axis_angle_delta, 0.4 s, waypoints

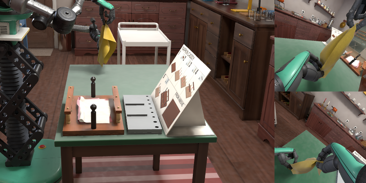R 472 51 1063, -1 3 -100, 100 7 0, 0, tips 13 35 125, 21 48 121, 4 50 121, -10 38 59, -21 37 55. L 447 114 888, -27 -84 -47, -95 31 0, 0, tips 12 -35 125, 21 -48 121, 4 -50 121, -10 -38 58, -21 -37 55. Base. Camera 371 -1967 1406, 13 93 -34, 99 -13 3

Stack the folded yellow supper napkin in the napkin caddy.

right position: 0.1 -0.4 0.0; rotation: -0.43 -0.44 -0.79 0.3; thumb: 0.0 0.5 -0.1; index: 0.0 -0.3 -0.2; middle: 0.1 -0.2 -0.1; ring: 0.0 0.0 0.0; little: 0.1 0.0 0.0
left position: 0.2 0.4 0.4; rotation: 0.93 -0.17 0.33 2.3; thumb: 0.0 -0.3 -0.1; index: 0.0 0.3 -0.1; middle: 0.0 0.2 -0.1; ring: 0.0 0.0 0.1; little: 0.1 0.0 0.0
base: 0.0 0.1 0.0
